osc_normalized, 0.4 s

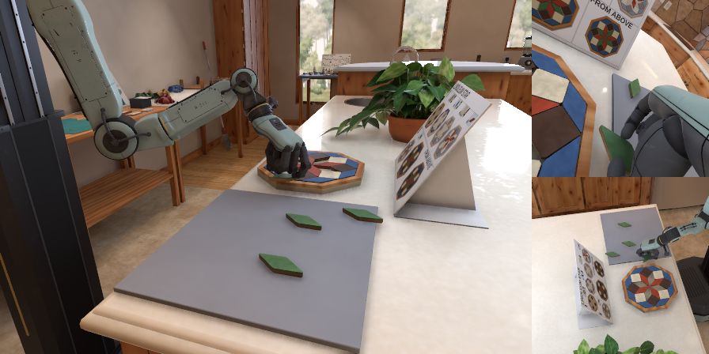R 566 121 968, 0 -1 -100, 86 -52 0, 19, tips 22 29 130, 23 81 131, 8 54 76, -13 52 67. Base. Camera 692 -722 1297, -20 91 -36, 98 20 -3

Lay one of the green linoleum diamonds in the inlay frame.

[0.096, 0.555, -0.010, -0.007, 0.006, 0.355, 0.93, 0.000, 0.000, 0.000, 0.000, 0.000, 0.000, 0.000, 0.000, 0.000, 0.000, 0.000, 0.000, 0.000, 0.000, 0.000]
